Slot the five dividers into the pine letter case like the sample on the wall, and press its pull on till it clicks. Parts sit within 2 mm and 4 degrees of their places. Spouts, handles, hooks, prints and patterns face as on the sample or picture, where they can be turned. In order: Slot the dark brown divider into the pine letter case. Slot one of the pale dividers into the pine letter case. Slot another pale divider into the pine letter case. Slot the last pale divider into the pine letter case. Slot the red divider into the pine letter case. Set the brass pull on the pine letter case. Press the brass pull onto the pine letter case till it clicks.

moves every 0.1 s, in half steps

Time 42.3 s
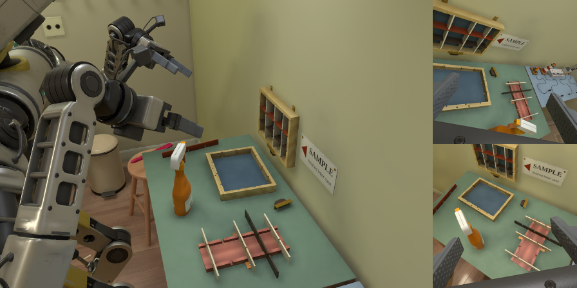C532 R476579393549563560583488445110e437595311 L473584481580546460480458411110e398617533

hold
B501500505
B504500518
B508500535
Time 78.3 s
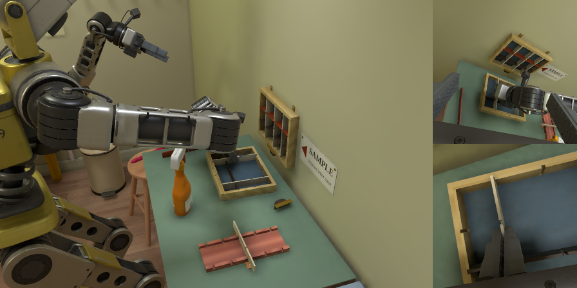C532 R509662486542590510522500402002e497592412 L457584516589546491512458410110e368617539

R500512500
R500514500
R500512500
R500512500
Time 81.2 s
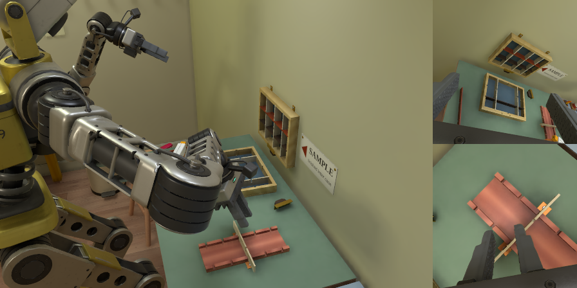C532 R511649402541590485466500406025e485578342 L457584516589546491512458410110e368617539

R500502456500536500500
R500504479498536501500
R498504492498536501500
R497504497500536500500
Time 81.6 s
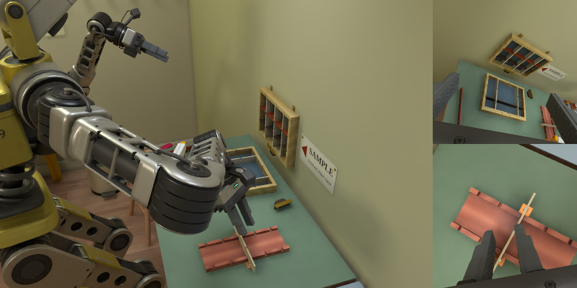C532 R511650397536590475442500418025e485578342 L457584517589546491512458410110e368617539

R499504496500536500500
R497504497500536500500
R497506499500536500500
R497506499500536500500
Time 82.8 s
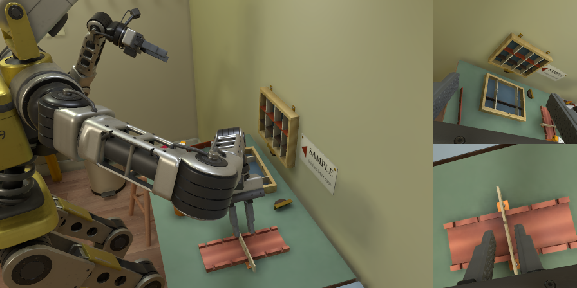C532 R510652396512590458404500473025e492581351 L457584516589546491512458410110e368617540

R500500500
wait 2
R500504500
R500510500
R500522500
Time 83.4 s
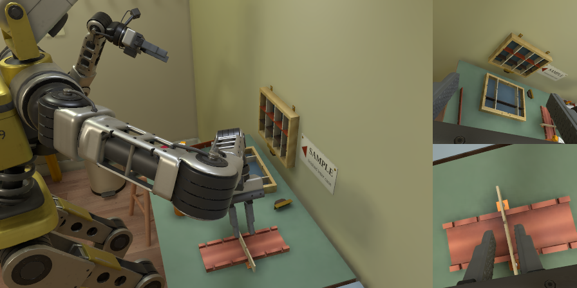C532 R510653396512590458404500472025e492581352 L457584516589546491512458410110e368617539

R499534498
R500538500
R500536500
R500526500
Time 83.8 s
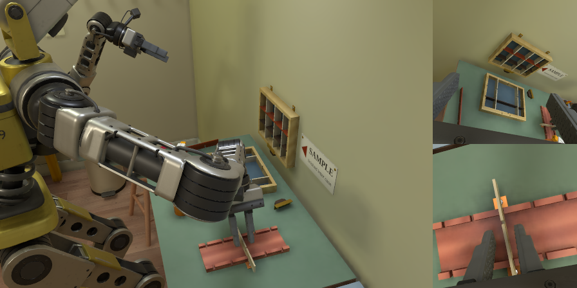C532 R510661396512590458404500472025e492584353 L457584516589546491512458410110e368617540

R500514500
hold
hold
R500500500498500501475
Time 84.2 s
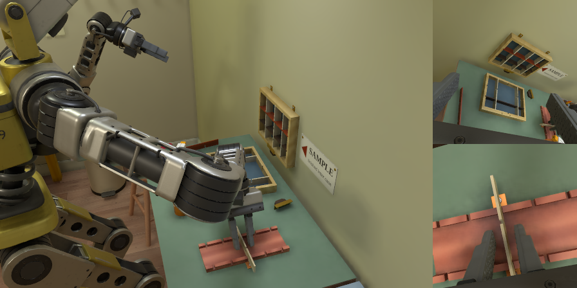C532 R510663396512590458404500472025e492584354 L457584516589546491512458410110e368617540

hold
hold
hold
hold
hold
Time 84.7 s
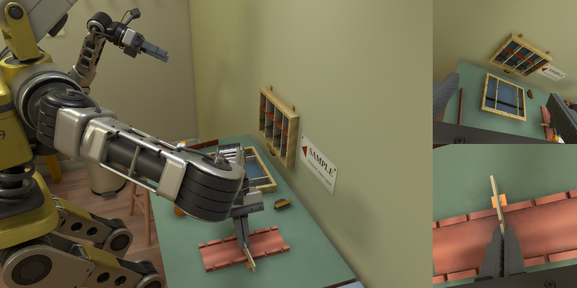C532 R510663396512590457404500472002e493584354 L457584516589546491512458410110e368617539

R500492500
R500480500
R501462502502498499500
R499450504500496500500
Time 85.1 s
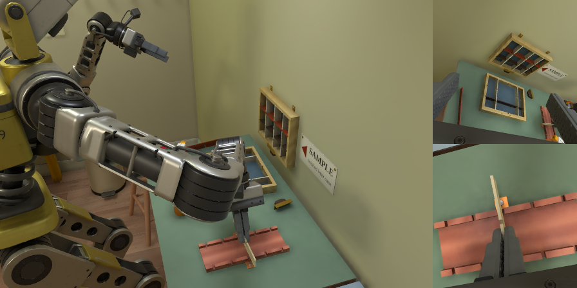C532 R510657396513590458404500471002e492583353 L457584516589546491512458410110e368617539

R501456516500490500500
R504470532500480500500
R505486549500472500500
R505496559500466500500
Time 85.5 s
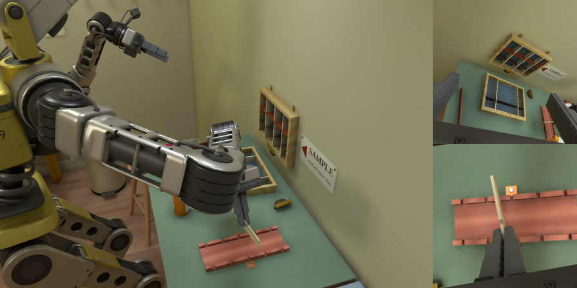C532 R510651405520590461410500456002e494582356 L457584516589546491512458410110e368617539

R505500561498464501500
R505500561500462500500e519502546
R506500563500462500500e518498543
R504500564502462499500
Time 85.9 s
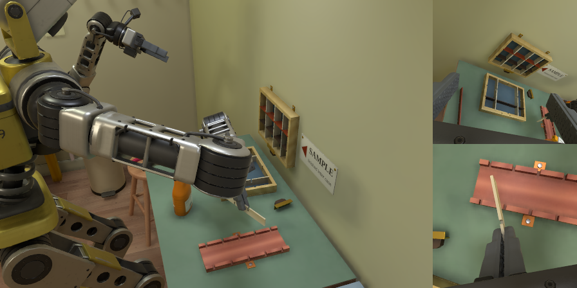C532 R511651418530590467427500432002e498583366 L457584516589546491512458410110e368617539

R504502564502462499500
R504500564500464500500
R504500564500464500500
R505500566500462500500
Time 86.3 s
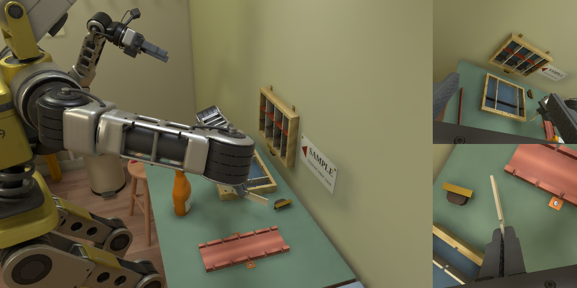C532 R511652433538590477449500414002e500584375 L457584516589546491512458410110e368617539

R504500564500462500500
R504500564502462499500
R504500564502464499500
R502504565500464500500
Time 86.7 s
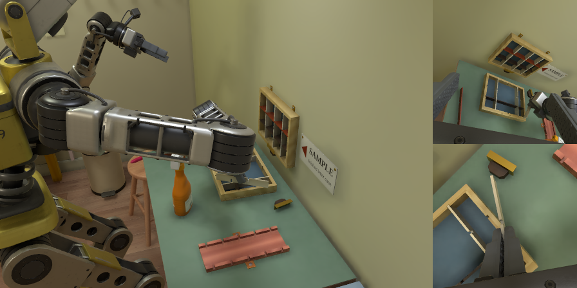C532 R512652447543590489475500403002e501584383 L457584516589546491512458410110e368617539

R502506565500462500500e504494539
R502508565502462499500
R502508565502462499500
R501512563500464500500
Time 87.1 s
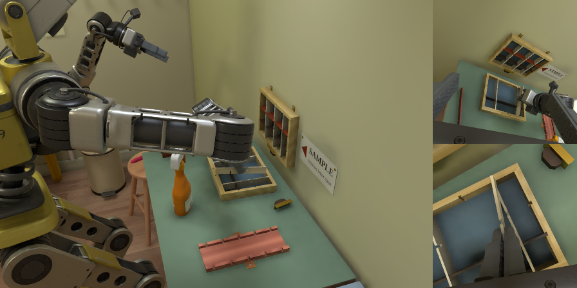C532 R512654461544590502504500400002e502584391 L457584516589546491512458410110e368617539

R502512558500468500500
R502510550502472499500
R500508532502480499500
R499508515500490500500
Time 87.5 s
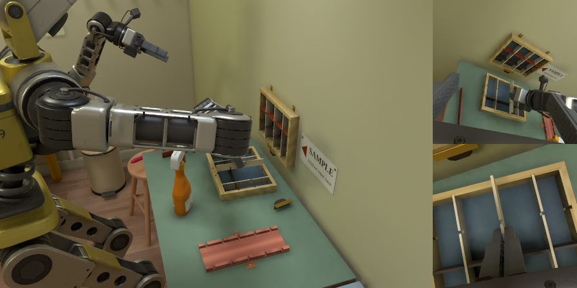C532 R512656470543590510522500402002e501585397 L457584516589546491512458410110e368617539

R500506506
hold
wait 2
R501500497
R501502497
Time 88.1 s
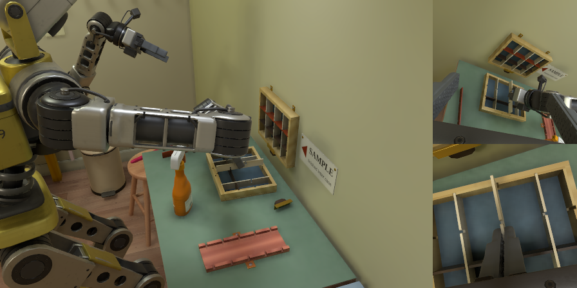C532 R512656471543590510522500402002e501586398 L457584516589546491512458410110e368617539

hold
R502504499
R500506500
R500508500
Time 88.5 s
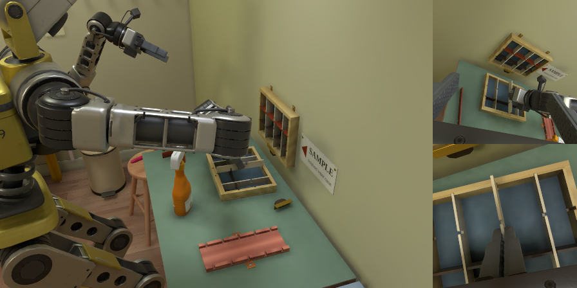C532 R512657470543590510522500402002e501586397 L457584516589546491512458410110e368617539

R500510500
R499512498
R499512498
R500512500
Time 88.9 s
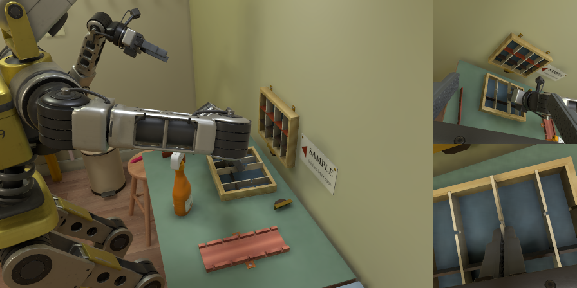C532 R512659470543590510522500402002e501587398 L457584516589546491512458410110e368617539

R500514500
R500514500
R500512500
R500512500
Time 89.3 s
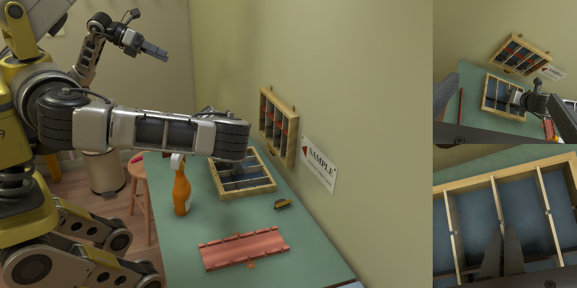C532 R512662470543590510522500402002e500589398 L457584516589546491512458410110e368617539

R500512500
R500512500
R500512500
hold
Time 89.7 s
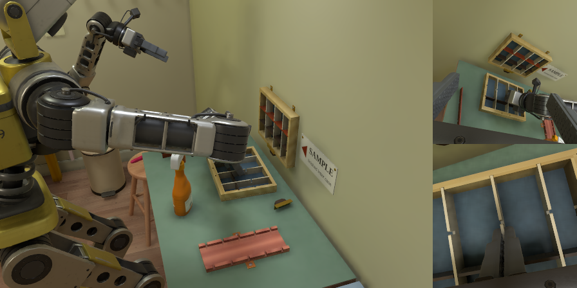C532 R512663470543590510522500402002e500589398 L457584516589545491512458410110e368617539

hold
R499510498500500500523
R500508500
R503496501
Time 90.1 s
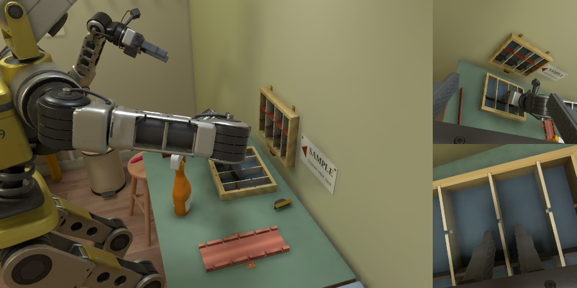C532 R512664470543590510522500402025e500590398 L457584516589546491512458410110e368617539

R503488501
R503468501
R499450503e507470496
R489444510500498500500e507466502
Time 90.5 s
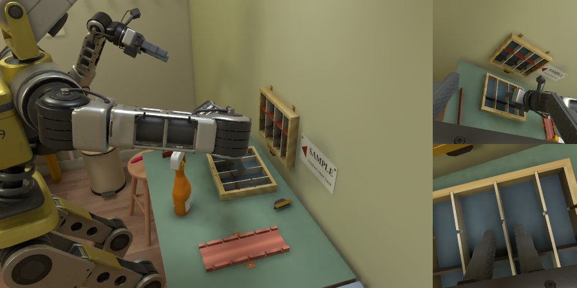C532 R512656471543590510522500403025e501586398 L457584516589546491512458410110e368617539

R480446521500496500500
R463462541501494497500
R448480559501494496500
R438494568501492496500
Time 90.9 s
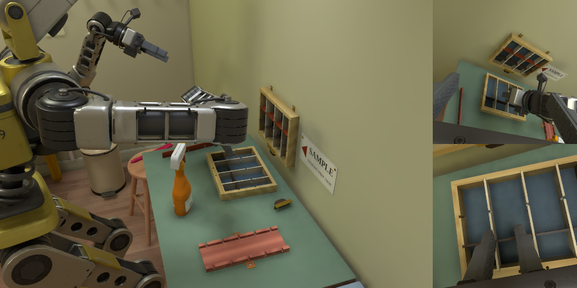C532 R502649481545589513527500404025e500583405 L457584516589546491512458410110e368617539

R435498572501492496500
R436500574501492496500
R436502574501490497500e468504578
R435508572501490497500
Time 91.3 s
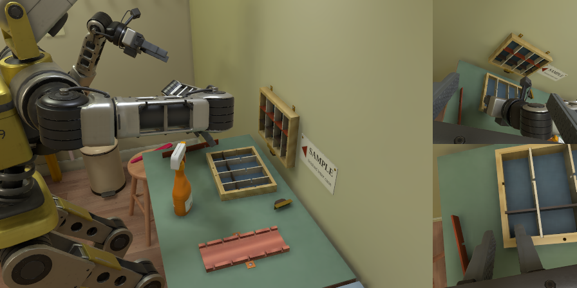C532 R488649496546587516533500406025e494585422 L457584516589546491512458410110e368617539

R437512571503490495500
R441516565503492495500
R450518554501494497500
R467514536502496499500
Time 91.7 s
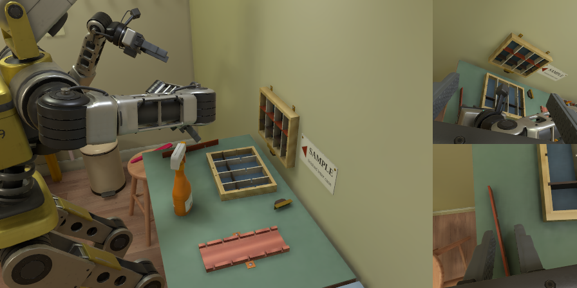C532 R475653509547586519538500408025e484588436 L457584517589546491512458410110e368617539

R483506518502496499500
R494502506
hold
hold
hold
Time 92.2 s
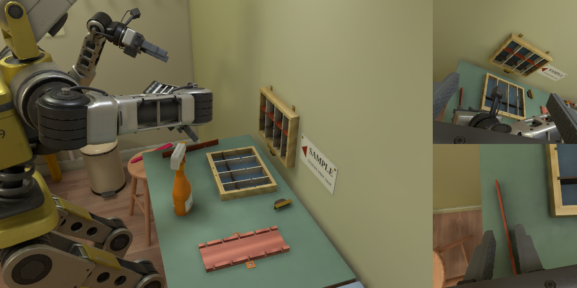C532 R474654511547586521539500408025e482589438 L457584516589546491512458410110e368617539

R502504499
R502510499
R500522500
R498532501498500501500
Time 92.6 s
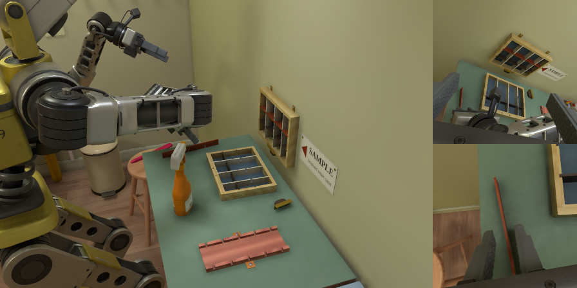C532 R474657511547586521539500408025e482591438 L457584516589546491512458410110e368617539

R500538500
R500538500
R500526500
R500514500
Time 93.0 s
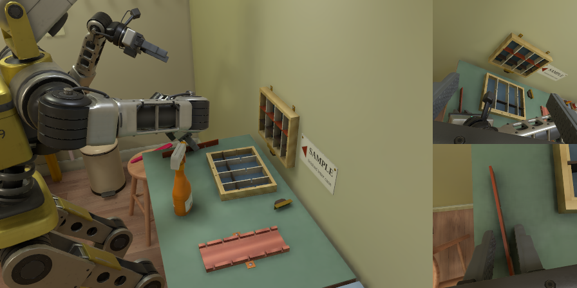C532 R474664511547586520539500408025e480594439 L457584516589546491512458410110e368617539

hold
hold
R500500500500500500475
hold
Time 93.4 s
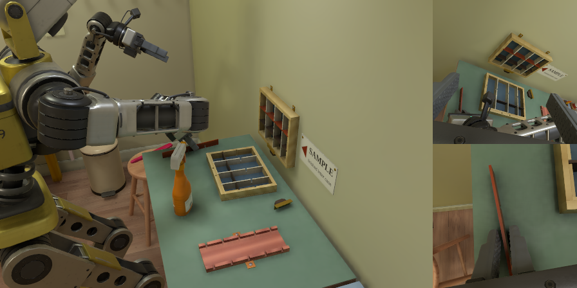C532 R474664511547586520539500408002e480595439 L457584516589546491512458410110e368617539

hold
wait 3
R500492500
R500482500
R500464500
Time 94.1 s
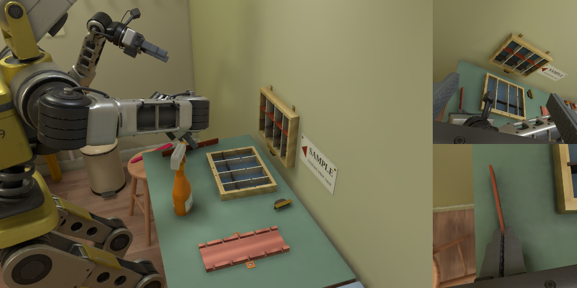C532 R474662511547586520539500408002e480594439 L457584516589546491512458410110e368617539

R502450499
R507450496500494500500
R515460489500486500500
R524478482500478500500
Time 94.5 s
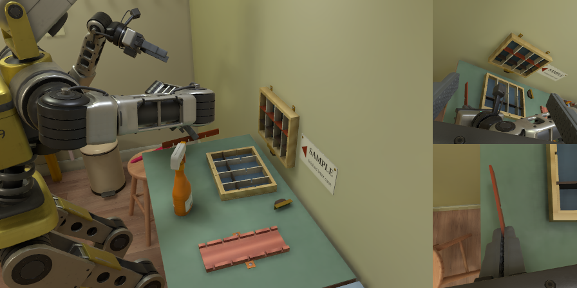C532 R476652510546586522544500410002e485588436 L457584516589546491512458410110e368617539

R532492477500470500500
R536500474500466500500e540480443
R535500472500464500500
R535502472500464500500
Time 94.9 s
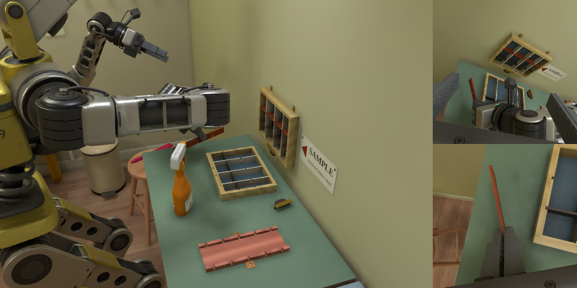C532 R483651504539586533565500424002e493584424 L457584516589546491512458410110e368617539

R537500471500464500500
R537500471498464501500
R535500472500466500500
R534500470500466500500
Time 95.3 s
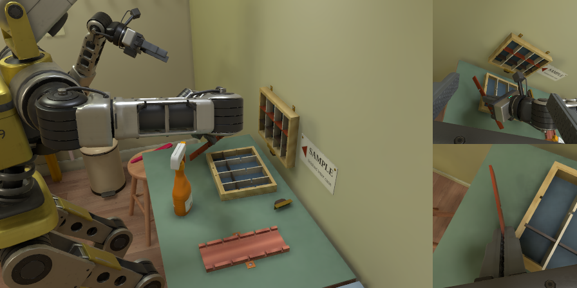C532 R491651498529586542583500444002e499582411 L457584516589546491512458410110e368617539

R534500468500464500500
R534500470498464501500e511478450
R535502472498464501500e508478453
R536502469500464500500e505482458
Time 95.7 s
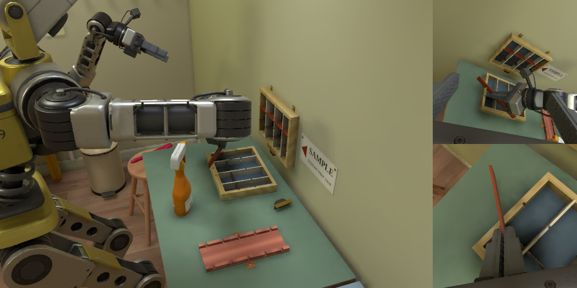C532 R499651492516586548595500468002e502578399 L457584517589546491512458410110e368617539

R536502467500464500500
R534506468500464500500
R534508470500464500500
R534510468500464500500
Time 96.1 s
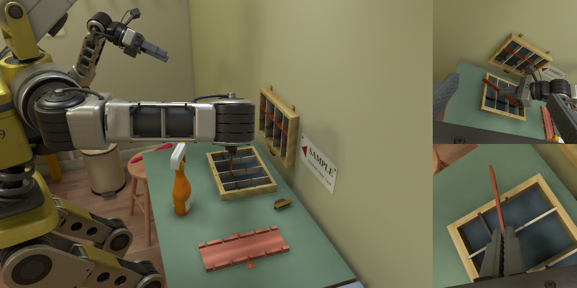C532 R507652485503586551600500495002e503576391 L457584516589546491512458410110e368617539

R534510468500464500500
R529512472499468498500
R522512478500472500500
R515510487500482500500
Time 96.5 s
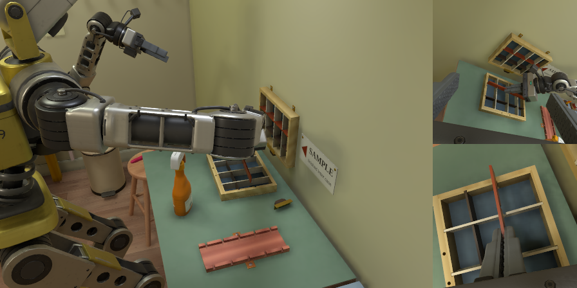C532 R513655479491586550598500518002e502580387 L457584516589546491512458410110e368617539

R508508493499492498500
R501506497
R500504500
hold
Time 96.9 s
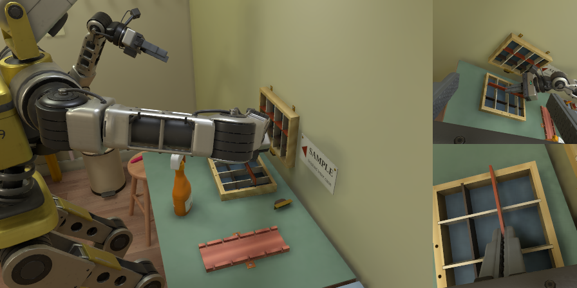C532 R515656478490586550598499522002e502581386 L457584516589546491512458410110e368617539

hold
hold
hold
R498500501501498502500
R498502501
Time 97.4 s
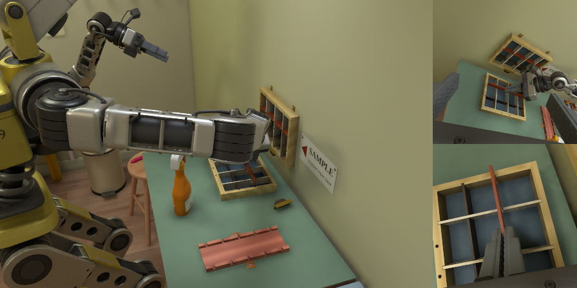C532 R514656478488586550597500522002e502582387 L457584516589546491512458410110e368617539

R500504500
R500506500
R500508500
R500512500
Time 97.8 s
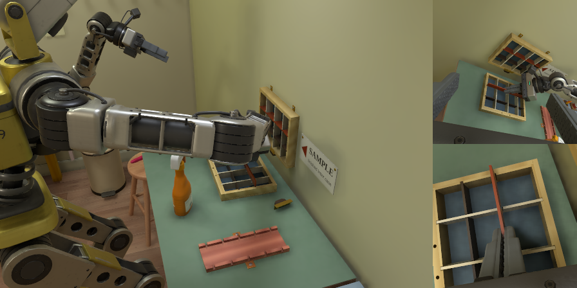C532 R514658478488586550597500522002e502582387 L457584516589546491512458410110e368617539

R500512500
R500512500
R500512500
R500512500500500500500
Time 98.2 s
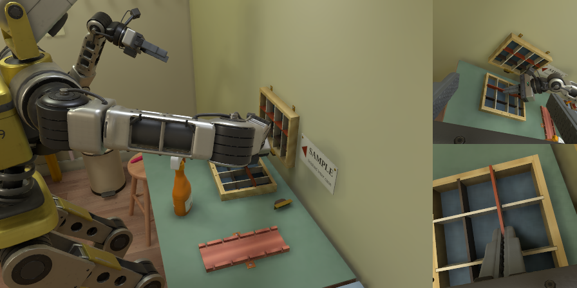C532 R514660478488586550597500523002e502584387 L457584516589546491512458410110e368617539

R500514500
R500514500
R500512500
R500510500
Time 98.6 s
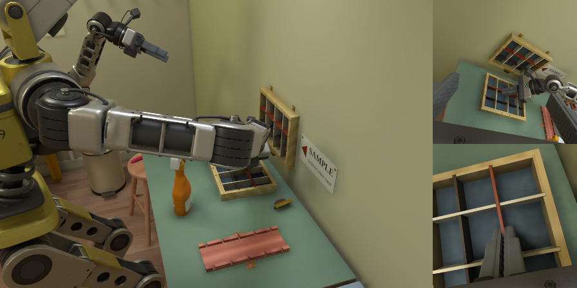C532 R514663478488586550597500522002e502585388 L457584516589546491512458410110e368617539

R500512500
R500512500
hold
R499512498
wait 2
R499510498500500500523
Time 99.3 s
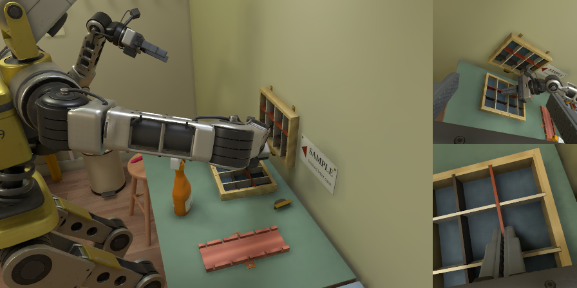C532 R514663478489586550597500522002e502586388 L457584516589545491512458410110e368617539

R500508500
R500500500
R500484500
R500462500
